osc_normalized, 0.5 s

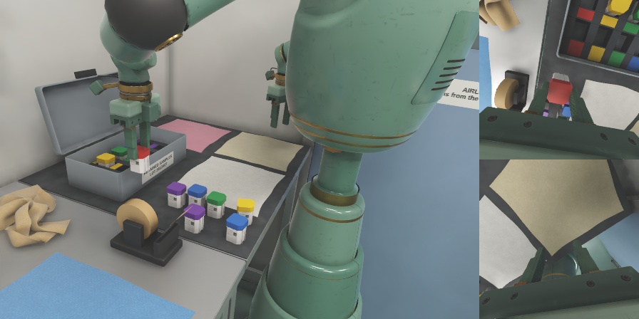R 263 -69 130, 0 0 -100, 0 -100 0, 49. L 273 418 144, -1 0 -100, 42 -91 0, 35. Base. Camera -351 743 455, 63 -66 -42, -69 -72 9

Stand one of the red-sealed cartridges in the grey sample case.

[0.000, 0.000, 0.000, 0.000, 0.000, 0.000, 0.11, 0.597, 0.172, 0.009, -0.002, -0.007, -0.013, 0.47, 0.000, 0.000, 0.000]
